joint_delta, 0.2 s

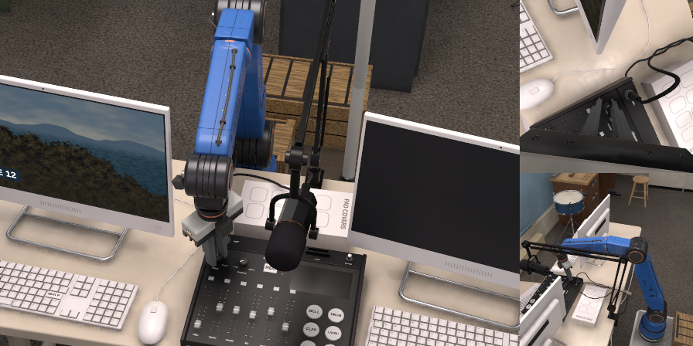R joints -4 16 87 1 86 129, 910 -20 75, -16 1 -99, -80 58 13, 22. Camera 2174 277 1470, -74 -12 -66, -18 98 2

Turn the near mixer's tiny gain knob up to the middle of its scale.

R500500499501500499516
